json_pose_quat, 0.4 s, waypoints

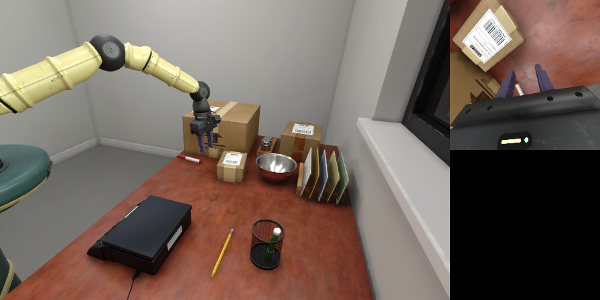R 710 115 138, 9 -5 -99, -87 -50 -6, 41. Camera 394 -692 527, 40 81 -42, 90 -44 2
{"arm": {"position": [0.710, 0.115, 0.138], "rotation": [0.003, -0.864, 0.501, -0.052], "gripper": 0.041}}

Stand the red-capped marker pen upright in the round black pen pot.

{"arm": {"position": [0.712, 0.232, 0.062], "rotation": [0.137, -0.889, 0.432, 0.068]}}
